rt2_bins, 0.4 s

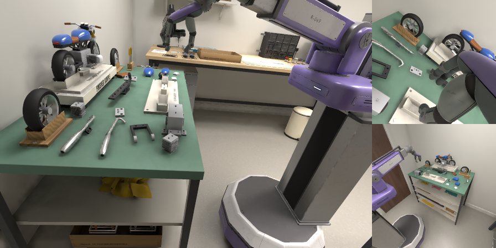R 682 99 1115, 0 -1 -100, 100 -1 0, 46, tips 16 19 121, 23 80 124, 6 79 122, -8 31 77, -18 32 69. Base. Camera 710 767 1201, -11 -87 -48, -99 7 11

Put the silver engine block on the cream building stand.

0 116 176 104 128 128 127 92 128 121 129 128 132 127 128 132 129 128 128 130 128 128 130 128 128 128
